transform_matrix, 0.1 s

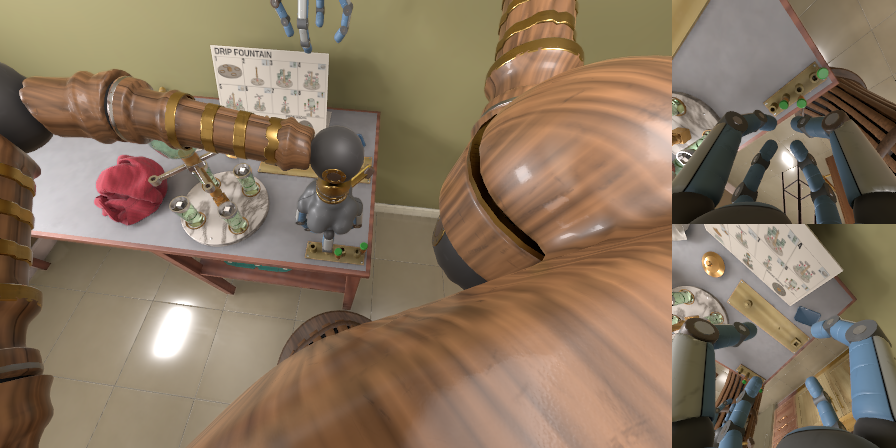R 739 -400 1267, 0 0 -100, -70 -71 0, 108, tips 0 -64 178, 64 0 179, 0 64 178, -64 0 179. L 336 -177 1049, 10 3 -99, -57 -82 -8, 35, tips 0 27 179, 28 0 179, 0 -28 179, -27 -1 178. Base. Camera 91 -39 1609, 39 -26 -89, -55 -83 0
right matrix: 0.711 -0.703 -0.004 0.739 -0.703 -0.711 0.003 -0.400 -0.005 0.001 -1.000 1.267; gripper: 0.108; thumb: 0.000 -0.064 0.178; index: 0.064 0.000 0.179; middle: 0.000 0.064 0.178; ring: -0.064 0.000 0.179
left matrix: 0.818 -0.567 0.098 0.336 -0.572 -0.820 0.027 -0.177 0.065 -0.078 -0.995 1.049; gripper: 0.035; thumb: 0.000 0.027 0.179; index: 0.028 0.000 0.179; middle: 0.000 -0.028 0.179; ring: -0.027 -0.001 0.178
base: 0.000 0.000 0.000

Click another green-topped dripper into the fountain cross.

right matrix: 0.711 -0.703 -0.004 0.739 -0.703 -0.711 0.004 -0.400 -0.005 0.000 -1.000 1.267
left matrix: 0.819 -0.565 0.102 0.312 -0.570 -0.821 0.025 -0.189 0.070 -0.079 -0.994 1.015; thumb: 0.000 0.027 0.178; middle: 0.000 -0.027 0.179; ring: -0.027 -0.001 0.179
